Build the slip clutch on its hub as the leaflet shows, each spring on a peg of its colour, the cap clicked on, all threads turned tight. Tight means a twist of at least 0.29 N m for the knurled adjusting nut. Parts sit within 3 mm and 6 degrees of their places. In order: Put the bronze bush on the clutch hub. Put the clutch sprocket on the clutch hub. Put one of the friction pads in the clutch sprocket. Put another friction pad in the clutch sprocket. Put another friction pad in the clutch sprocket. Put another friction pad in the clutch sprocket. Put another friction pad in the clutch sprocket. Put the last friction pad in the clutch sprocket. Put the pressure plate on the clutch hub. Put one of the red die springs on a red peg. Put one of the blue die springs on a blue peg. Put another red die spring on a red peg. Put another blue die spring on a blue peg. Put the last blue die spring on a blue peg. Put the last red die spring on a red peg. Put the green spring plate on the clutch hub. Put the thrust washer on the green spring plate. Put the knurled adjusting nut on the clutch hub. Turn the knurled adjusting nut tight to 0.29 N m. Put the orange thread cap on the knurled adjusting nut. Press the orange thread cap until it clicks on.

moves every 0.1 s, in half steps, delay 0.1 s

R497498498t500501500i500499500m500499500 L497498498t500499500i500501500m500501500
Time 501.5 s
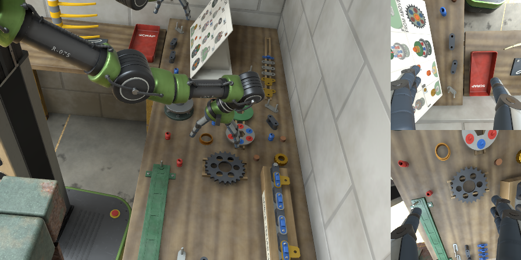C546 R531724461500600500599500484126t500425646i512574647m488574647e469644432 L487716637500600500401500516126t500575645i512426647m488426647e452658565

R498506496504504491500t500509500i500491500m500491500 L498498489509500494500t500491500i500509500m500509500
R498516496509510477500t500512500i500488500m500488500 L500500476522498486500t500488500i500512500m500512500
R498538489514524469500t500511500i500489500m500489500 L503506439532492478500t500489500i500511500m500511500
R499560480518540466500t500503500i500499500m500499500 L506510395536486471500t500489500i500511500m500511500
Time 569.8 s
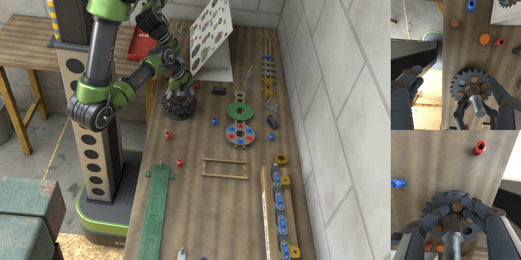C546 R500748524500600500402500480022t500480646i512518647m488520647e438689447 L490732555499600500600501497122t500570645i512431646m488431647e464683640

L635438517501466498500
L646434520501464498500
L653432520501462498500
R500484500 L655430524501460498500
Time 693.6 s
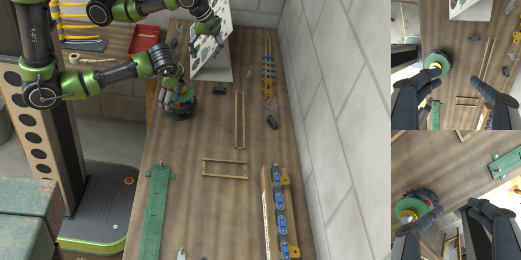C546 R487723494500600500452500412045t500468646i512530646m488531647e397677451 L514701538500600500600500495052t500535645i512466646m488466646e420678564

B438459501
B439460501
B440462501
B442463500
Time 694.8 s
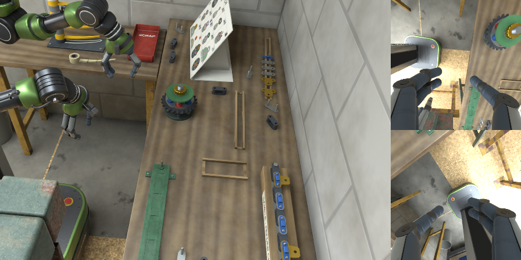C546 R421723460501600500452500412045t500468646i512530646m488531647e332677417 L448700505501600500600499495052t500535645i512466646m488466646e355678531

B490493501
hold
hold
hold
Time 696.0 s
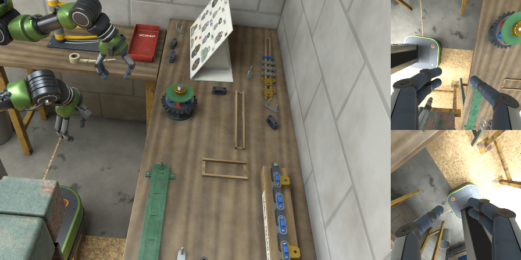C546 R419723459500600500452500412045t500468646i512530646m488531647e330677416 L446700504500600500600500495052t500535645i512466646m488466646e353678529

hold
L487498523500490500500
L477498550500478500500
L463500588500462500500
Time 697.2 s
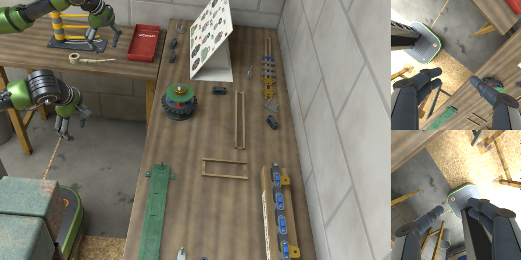C546 R419723459500600500452500412045t500468646i512530646m488531647e330677416 L429700545500600499584500554052t500535645i512466646m488466646e335676528

hold
hold
hold
hold
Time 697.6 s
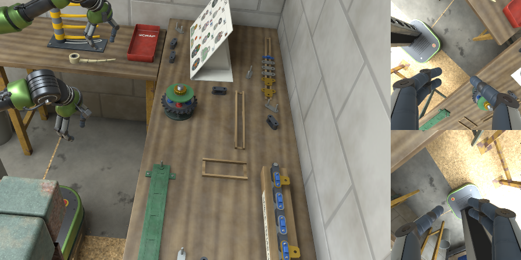C546 R419723459500600500452500412045t500468646i512530646m488531647e330677416 L427700550500600500580500561052t500535645i512466646m488466646e334676526

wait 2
R498500499 L498500499
R498506499 L498504499
R498512499e500514500 L498512499e502514501
R497522500e500524500 L497520500e503524500
R497530500e500534500 L497530500e503536500
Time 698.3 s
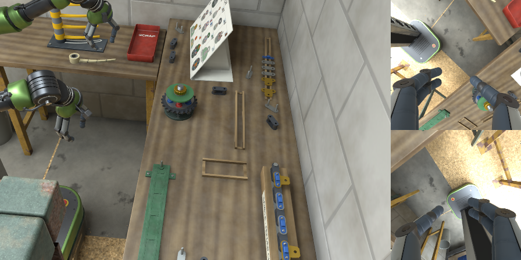C546 R419724459500600500452500412045t500468646i512530646m488531647e330678416 L428702550500600500580500561052t500535645i512466646m488466646e334677526

R499536502e500540500 L497536500e503542500
R500544500e500548500 L498546499e502548501
R498554499e500554500 L498554499e500554500
R498562499e500556500 L498562499e498556499
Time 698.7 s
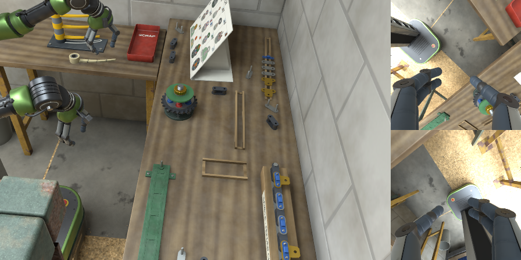C546 R419730459500600500452500412045t500468646i512530646m488531647e330686416 L427708550500600500580500561052t500535645i512466646m488466646e334684526

R498568499e498556499 L497568500e496556499
R498564499e500556500 L497564500e498556499
R497560500e500556500 L497560500e498556499
R497556500e500556500 L498556499e500556500
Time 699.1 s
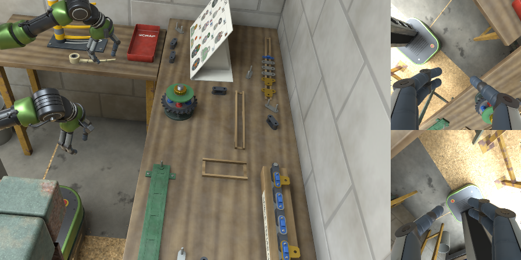C546 R419741459500600500452500412045t500468646i512530646m488531647e330695416 L427719550500600500580500561052t500535645i512466646m488466646e333693526

R497554500e500556500 L498554499e500556500
R498554499e500556500 L498554499e502556501
R498556499e500556500 L497554500e500556500
R498556499e500556500 L497556500e500556500
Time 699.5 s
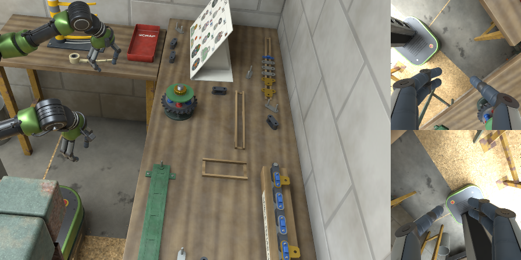C546 R419750459500600500452500412045t500468646i512530646m488531647e329704416 L428728550500600500580500561052t500535645i512466646m488466646e333703526

R497556500e500556500 L497554500e500556500
R497556500e500556500 L498556499e500556500
R499554502e500556500 L498554499e502556501
R500554500e500556500 L498554499e502556501
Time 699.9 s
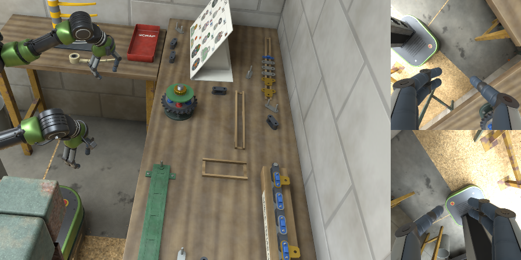C546 R419760459500600500452500412045t500468646i512530646m488531647e329713416 L427737550500600500580500561052t500535645i512466646m488466646e333712526

R500556500e500556500 L497556500e500556500
R498554499e500556500 L497556500e500556500
R498554499e500556500 L497554500e502556501
R498552499e500556500 L498552499e503556500
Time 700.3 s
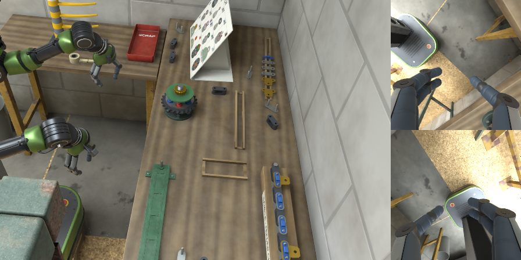C546 R419769459500600500452500412045t500468646i512530646m488531647e330722416 L427746550500600500580500561052t500535645i512466646m488466646e333721526

R498556499e500556500 L498554499e502556501
R497556500e500556500 L498556499e502556501
R497554500e500556500 L498554499e502556501
R497556500e500556500 L497556500e500556500
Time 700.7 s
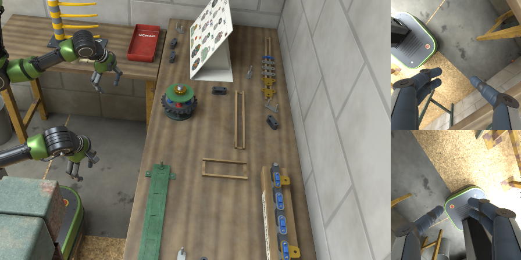C546 R419778459500600500452500412045t500468646i512530646m488531647e329731416 L427755550500600500580500561052t500535645i512466646m488466646e333730526

R498554499e500556500 L497554500e503556500
R500558500e500556500 L497556500e500556500
R500554500e500556500 L498554499e503556500
R500556500e500556500 L500556500e502556501
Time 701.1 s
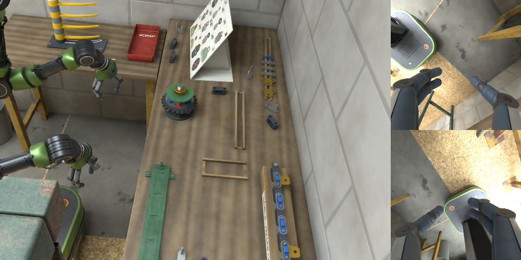C546 R419787459500600500452500412045t500468646i512530646m488531647e329740416 L427764550500600500580500561052t500535645i512466646m488466646e333739526

R498552499e500556500 L500552500e503556500
R498552499e500556500 L500554500e503556500
R497552500e500556500 L498552499e502556501
R497556500e500556500 L497556500e500556500
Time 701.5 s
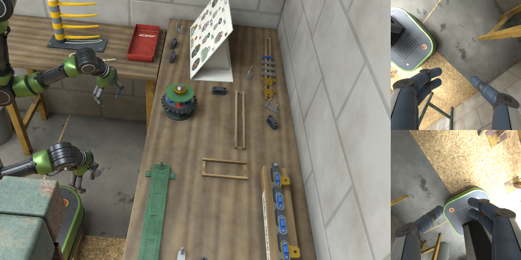C546 R419796459500600500452500412045t500468646i512530646m488531647e330749416 L428773550500600500580500561052t500535645i512466646m488466646e333748526

R497556500e500556500 L497554500e500556500
R498556499e500556500 L497556500e500556500
R500556500e500556500 L498556499e500556500
R500554500e500556500 L498556499e502556501
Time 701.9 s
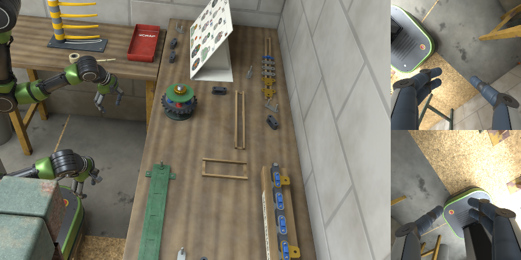C546 R419805459500600500452500412045t500468646i512530646m488531647e329758416 L427782550500600500580500561052t500535645i512466646m488466646e333757526

R500556500e500556500 L498556499e502556501
R498554499e500556500 L498554499e502556501
R498554499e500556500 L498552499e503556500
R498550499e500556500 L500548500e504556501
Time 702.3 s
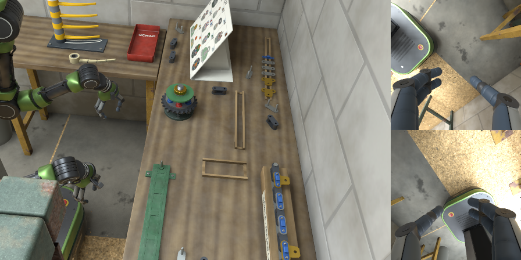C546 R419814459500600500452500412045t500468646i512530646m488531647e329768416 L427792550500600500580500561052t500535645i512466646m488466646e333766526

R499544502e502556501 L499544502e507556500
R499534502e502548501 L499536502e504548501
R499526502e502536501 L497528500e504536501
R498518499e500520500 L498516499e502522501
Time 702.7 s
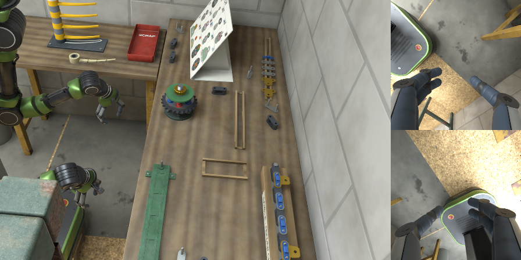C546 R419821459500600500452500412045t500468646i512530646m488531647e330776416 L427799550500600500580500561052t500535645i512466646m488466646e334774526

R498510499
hold
hold
hold
B498500505
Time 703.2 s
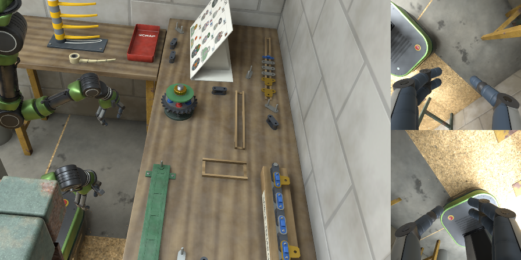C546 R419823459500600500452500412045t500468646i512530646m488531647e330777416 L427800550500600500580500561052t500535645i512466646m488466646e334776526

B492500517
B484500534
B476499549
B471498561
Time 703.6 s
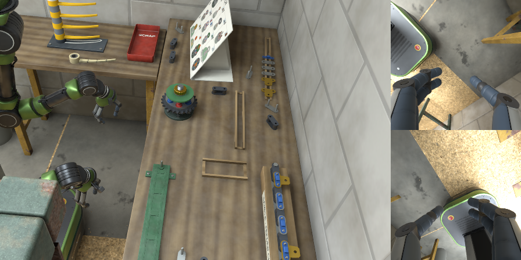C546 R416823466500600500458500409045t500468646i512530646m488531647e329777416 L418800557500600500575500566052t500535645i512466646m488466646e324776527

L497500500 B468498568
B467498570
B469499567
B473499559
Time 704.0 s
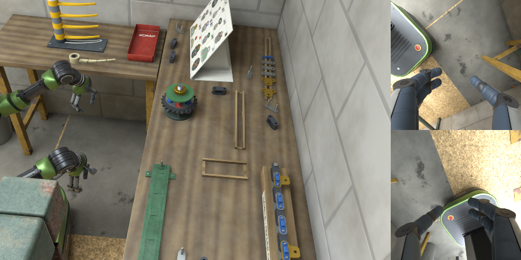C546 R403823484500600500476500403045t500468646i512530646m488531647e328777418 L387800574500600500561500579052t500535645i512466646m488466646e300776526

B479499547
B485499532
B493500515
hold
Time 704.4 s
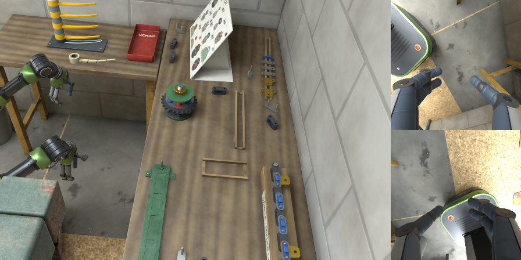C546 R393822493501600500488500401045t500468646i512530646m488531647e327777419 L367800580501600500551500586052t500535645i512466646m488466646e290776523

hold
hold
hold
hold
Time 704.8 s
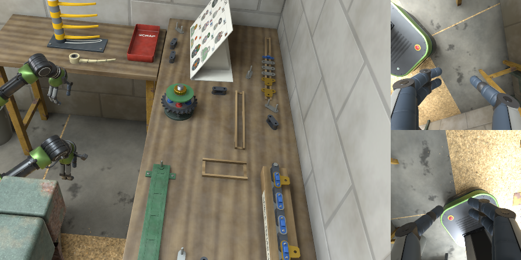C546 R393823493500600500489500401045t500468646i512530646m488531647e327777419 L367801581500600500551500586052t500535645i512466646m488466646e289776523

L504482507496500498500t500508500i500492500m500492500
L514466515491500493500t500513500i500487500m500487500
L524442530486502488500
L531424537481502483500i500493500
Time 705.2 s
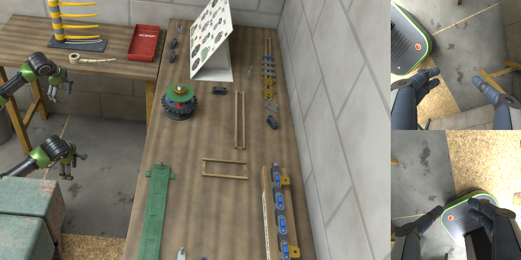C546 R393823493500600500489500401045t500468646i512530646m488531647e327777419 L368797582502600498551501586069t500544646i512458646m488457647e293777525

L537406550476502479500
L539396558472500477500
L535392570475496473500
L526392580477492469500
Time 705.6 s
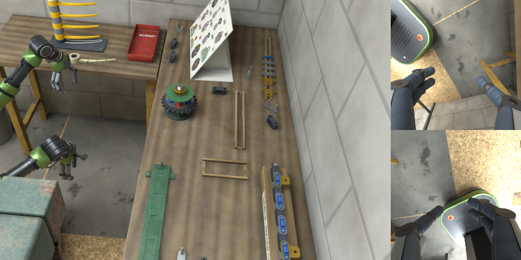C546 R393823493500600500489500401045t500468646i512530646m488531647e327777419 L374783590514598484552507585077t500548645i512453646m488453646e309777537

L511400593482484466500
L496410603486478464500
L482426611490472464500
L469440613495468464500
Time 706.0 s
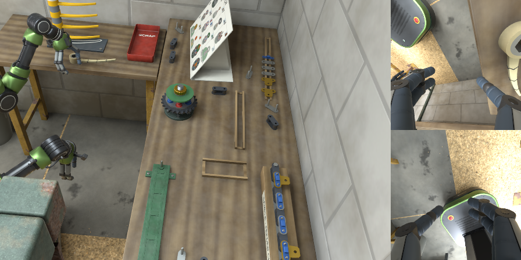C546 R393823493500600500489500401045t500468646i512530646m488531647e327777419 L377767605533591476545506589077t500548645i512453646m488453646e317775552

L464454607498466464500
L461468595498468469500
L466478576499474475500
L473484556500480481500
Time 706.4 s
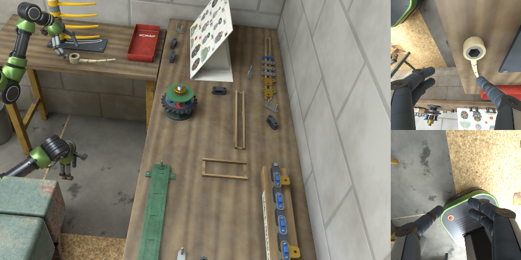C546 R393823493500600500489500401045t500468646i512530646m488531647e327777419 L373760621552583481531502595078t500548645i512453646m488453646e315774558

L483490533500488488500
hold
hold
hold
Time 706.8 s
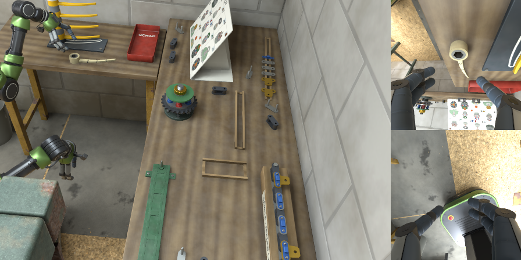C546 R393823493500600500489500401045t500468646i512530646m488531647e327777419 L369758628560579486523500597078t500548645i512453646m488453646e313774559

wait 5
L498498497
hold
hold
L502514496t500495500i500505500m500505500
L507530496500498500500
L510550497t500495500i500505500m500505500
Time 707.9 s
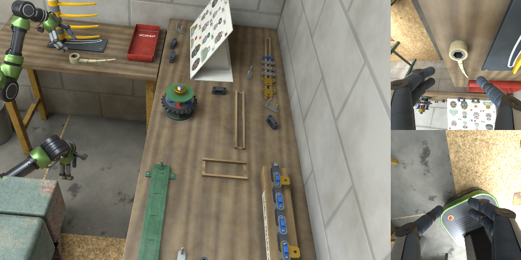C546 R393823493500600500489500401045t500468646i512530646m488531647e327777419 L370759628560579486523500597073t500546645i512455646m488455646e313774558

L512560497t500496500i500503500m500503500
L511562498t500499500i500501500m500501500
L506558499m500501500
L502548499
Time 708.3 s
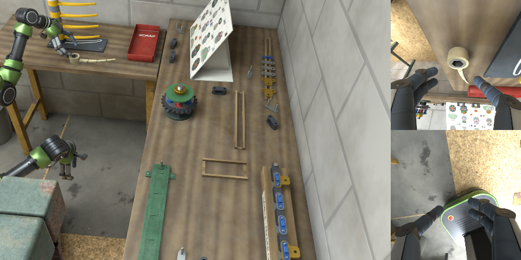C546 R393823493500600500489500401045t500468646i512530646m488531647e327777419 L371768628560579486522501598066t500542645i512459646m488459646e312775553

L499540498
L499534498
L499530498
L499520498
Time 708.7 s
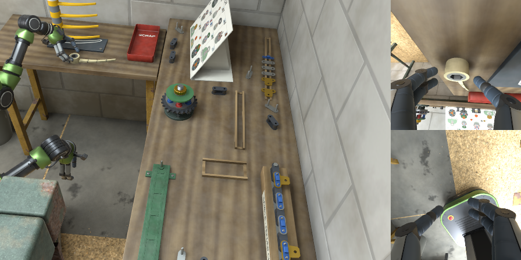C546 R393823493500600500489500401045t500468646i512530646m488531647e327777419 L372776628560579486522500598066t500542645i512459646m488459646e310776548

hold
hold
hold
hold
L499502498t500492500i500508500m500508500
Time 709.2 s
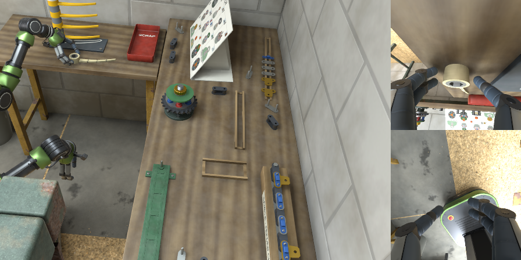C546 R393823493500600500489500401045t500468646i512530646m488531647e327777419 L372778628560579486522500598066t500542645i512459646m488459646e310776548

L499504498t500488500i500512500m500512500
Lt500488500i500512500m500512500
Lt500488500i500512500m500512500
Lt500501500i500512500m500505500
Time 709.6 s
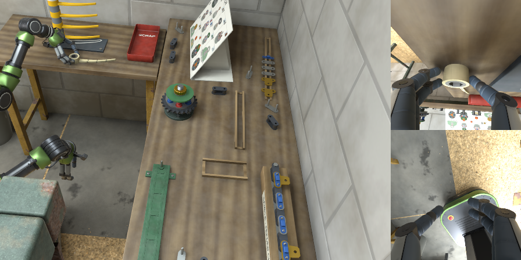C546 R393823493500600500489500401045t500468646i512530646m488531647e327777419 L372778628560579486522501598045t500530646i512465647m488470647e310776548

L498504501503500501500t500499500i500504500m500501500
Lt500492497i500502499m500507498
Lt500482495i500506498m500512497
Lt500479493i500512497m500517495
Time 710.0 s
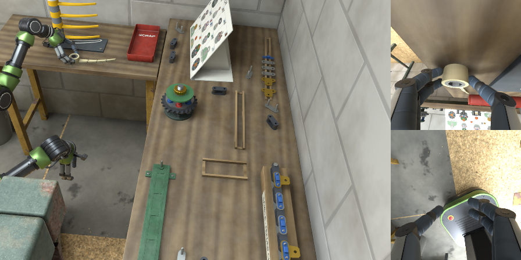C546 R393823493500600500489500401045t500468646i512530646m488531647e327777419 L372778628560579486522500598042t500528645i512468646m488470647e310776548

Li500513498m500518495
Lt500482495m500520495
Li500513498
L499502498
L499498498
L499494498
L499490498
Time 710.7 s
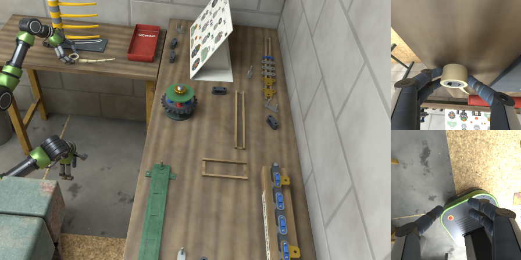C546 R393823493500600500489500401045t500468646i512530646m488531647e327777419 L372778628560579486522500598041t500527645i512469646m488470647e310776548

L499486498
L499482498
hold
hold
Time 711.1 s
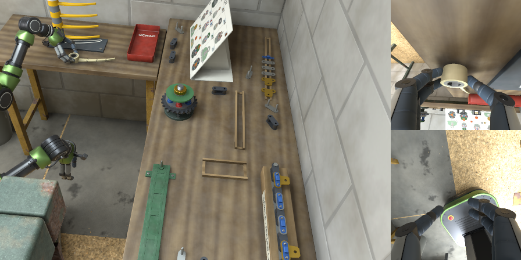C546 R393823493500600500489500401045t500468646i512530646m488531647e327777419 L372776628560579487522500598041t500527645i512469646m488470647e310776548

L499494498
hold
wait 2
L497478495t500479493i500515497m500522493
L497460488t500477491i500517496m500524492
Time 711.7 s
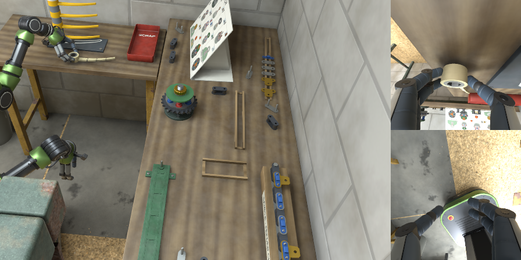C546 R393823493500600500489500401045t500468646i512530646m488531647e327777419 L372776628560579487522500598041t500527645i512469646m488470647e310776548

L502442471498502501500t500476491
L505438450497504502500
L516456425495508503500
L523482405494510506500
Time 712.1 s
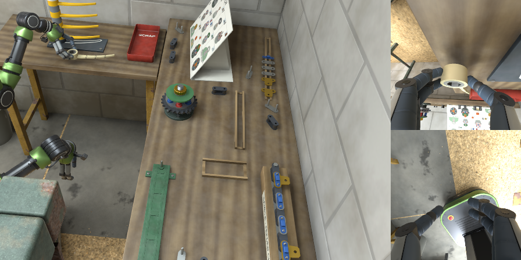C546 R393823493500600500489500401045t500468646i512530646m488531647e327777419 L372767623559579485523501597040t500527645i512469646m488470647e312776550

L528506390491510508500
L531518387490510511500
L526532387488504514500
L520544393487498517500
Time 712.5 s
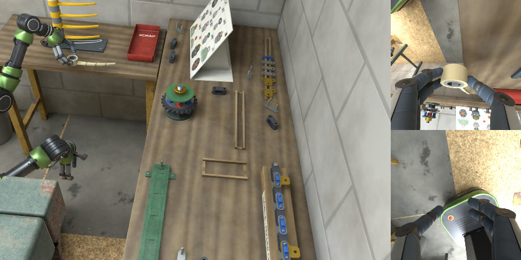C546 R393823493500600500489500401045t500468646i512530646m488531647e327777419 L377768606554581479528507596040t500527645i512469646m488470647e310777542

L512560402485488523500
L506574413484478528500
L498588427484468532500
L491598438485460537500
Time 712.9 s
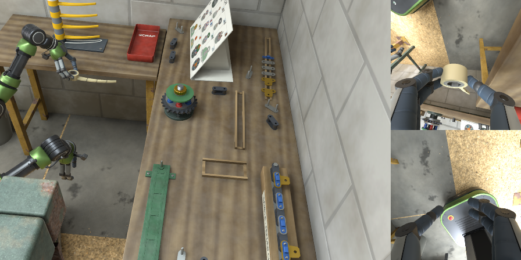C546 R393823493500600500489500401045t500468646i512530646m488531647e327777419 L379779590545586475519518597040t500527645i512469646m488470647e305778533

L486602445487454538500
L484604449490450538500
L484598454492452537500
L486590460494456534500
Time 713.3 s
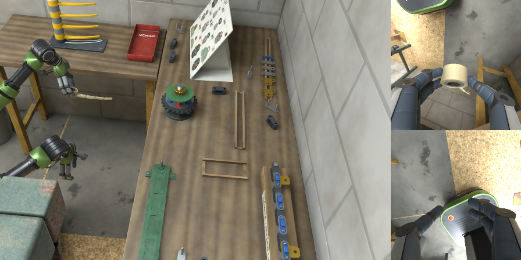C546 R393823493500600500489500401045t500468646i512530646m488531647e327777419 L377796581532592479489526596040t500527645i512469646m488470647e299777529

L488572468497464527500
L490556476499472522500
L493534483498482513500
hold
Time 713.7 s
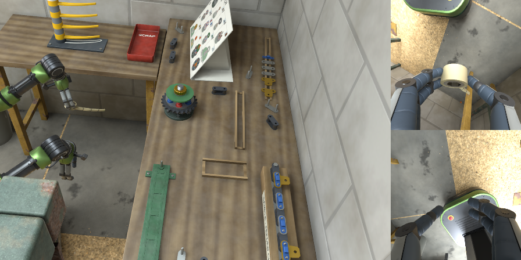C546 R393823493500600500489500401045t500468646i512530646m488531647e327777419 L375808576521596482467524591040t500527645i512469646m488470647e298777529

hold
hold
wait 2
R499504498e500506500 L499502498e500506500
R499512498e500514500 L499510498e500514500
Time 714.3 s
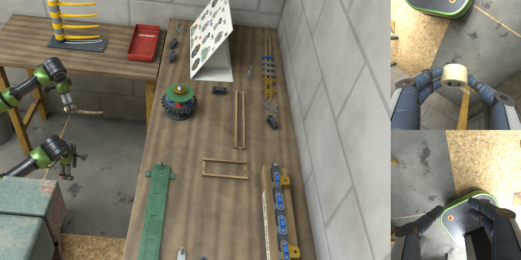C546 R393823493500600500489500401045t500468646i512530646m488531647e327777419 L375809576520596482464524590040t500527645i512469646m488470647e298777529

R499522498e500522500 L499520498e500522500
R497530499e500532500 L497528499e500532500
R498538501e500540500 L498536501e500540500
R498546501e500548500 L498544501e500548500
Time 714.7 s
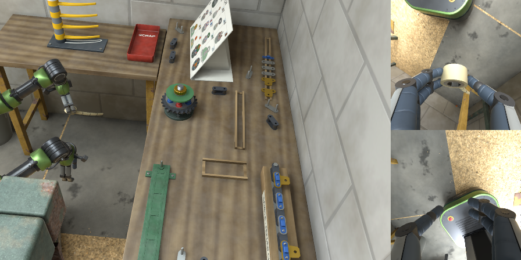C546 R393827493500600500489500401045t500468646i512530646m488531647e327781419 L375813576520596482464524590040t500527645i512469646m488470647e298782529

R500552500e500552500 L500552500e500552500
R499560498e500554500 L499560498e497554499
R499564498e499554498 L499564498e496554498
R499562498e499554498 L497560499e497554499
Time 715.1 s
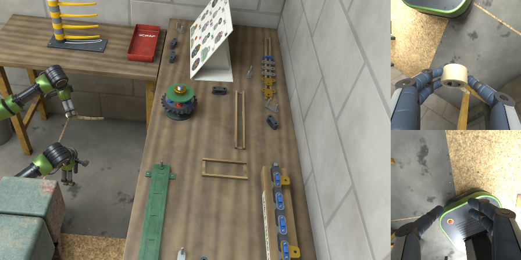C546 R393836493500600500489500401045t500468646i512530646m488531647e327790419 L375822576520596482464524590040t500527645i512469646m488470647e298790529

R500558500e500554500 L497558499e499554498
R500554500e500554500 L497554499e500554500
R500554500e500554500 L499554498e500554500
R497550499e500554500 L499550498e501554502
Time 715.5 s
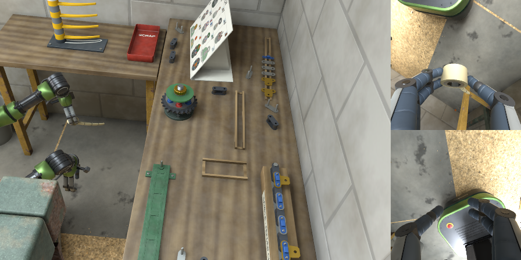C546 R393845493500600500489500401045t500468646i512530646m488531647e327799419 L375832576520596482464524590040t500527645i512469646m488470647e298799529

R497552499e500554500 L499550498e501554502
R497550499e500554500 L500548500t500477492m500525491e501554502
R499554498e500554500 L500552500e500554500
R499554498e500554500 L500552500e500554500
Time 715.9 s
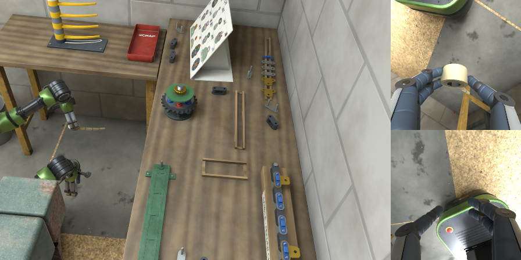C546 R393854493500600500489500401045t500468646i512530646m488531647e327807419 L375840576520596482464524590040t500527645i512469646m488470646e298808529

R499552498e500554500 L497552499e500554500
R500550500e500554500 L497550499e500554500
R500550500e500554500 L497548499e500554500
R500552500e500554500 L499550498e501554502
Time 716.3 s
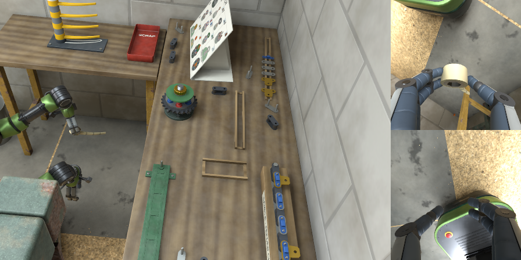C546 R393863493500600500489500401045t500468646i512530646m488531647e327816419 L375849576520596482464524590040t500527645i512469646m488471646e298817529

R500556500e500554500 L500554500e500554500
R499556498e500554500 L500554500e500554500
R499554498e500554500 L500552500e500554500
R499552498e500554500 L499550498e500554500
